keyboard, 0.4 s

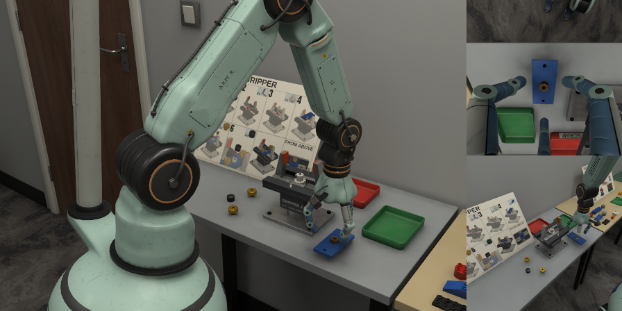R 212 721 1057, 1 100 0, -37 0 93, 88, tips 0 -41 147, 36 21 147, -64 37 148. Base. Camera 1562, -1 44 90, 100 3 0

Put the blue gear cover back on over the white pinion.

> a1 f35 s1 e2 z4 middle -3 2 -1
